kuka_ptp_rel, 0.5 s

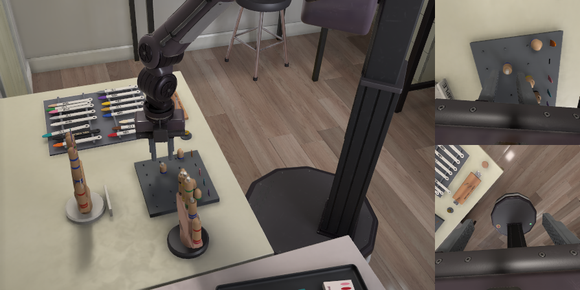R joints 156 -5 -135 97 -28 59 -161, 442 36 1143, 0 0 -100, 0 -100 0, 110. L joints -25 118 -22 106 -37 12 -128, 337 505 849, 0 -1 -100, -88 -48 1, 28. Torso joints 739. Base. Camera -82 1253 1626, 26 -71 -66, -93 -37 3

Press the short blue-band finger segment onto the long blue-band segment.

R: PTP_REL {A1 -0.04, A2 -0.05, A3 -0.02, A4 -0.08, A5 0.01, A6 0.03, A7 -0.01}
L: PTP_REL {A1 -6.83, A2 -2.98, A3 4.61, A4 -2.74, A5 0.79, A6 -2.13, A7 -1.07}
